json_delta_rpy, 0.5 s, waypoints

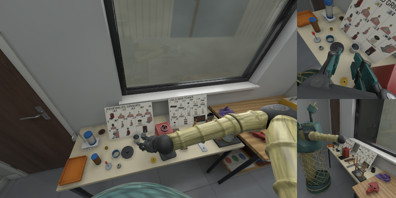R 454 162 217, 28 60 -75, 90 -44 -1, 38. Base. Camera 134 25 841, 76 23 -60, 29 -96 0

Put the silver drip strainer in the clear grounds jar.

{"arm": {"position": {"x": -107.7, "y": 155.3, "z": -56.4}, "rotation": {"roll": 1.1, "pitch": -0.8, "yaw": 19.1}}}
